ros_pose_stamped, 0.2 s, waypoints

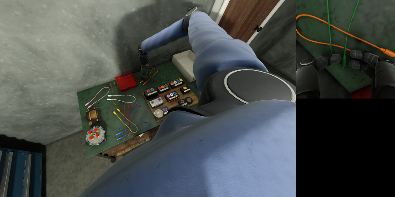R 788 -575 826, 7 -12 -99, -52 84 -14, 22, tips 0 -23 158, 15 21 159, -15 22 160. Base. Head -39 58. Camera 111 -53 1742, 41 -33 -85, -63 -77 0
pose: {position: {x: 0.7885, y: -0.5752, z: 0.8265}, orientation: {x: -0.271, y: 0.960, z: -0.069, w: 0.020}}
gripper: {position: 0.0215}
thumb: {thumb_x: 0.0000, thumb_y: -0.0226, thumb_z: 0.1584}
index: {index_x: 0.0152, index_y: 0.0212, index_z: 0.1593}
middle: {middle_x: -0.0152, middle_y: 0.0216, middle_z: 0.1601}
base: {forward: 0.0000, left: 0.0000, turn_left: 0.000}
head: {pan: -0.688, tilt: 1.012}

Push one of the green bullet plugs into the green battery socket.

pose: {position: {x: 0.7884, y: -0.5752, z: 0.8221}, orientation: {x: -0.270, y: 0.960, z: -0.069, w: 0.021}}
gripper: {position: 0.0221}
thumb: {thumb_x: 0.0000, thumb_y: -0.0227, thumb_z: 0.1588}
index: {index_x: 0.0152, index_y: 0.0218, index_z: 0.1602}
middle: {middle_x: -0.0152, middle_y: 0.0218, middle_z: 0.1602}
head: {pan: -0.686, tilt: 1.012}
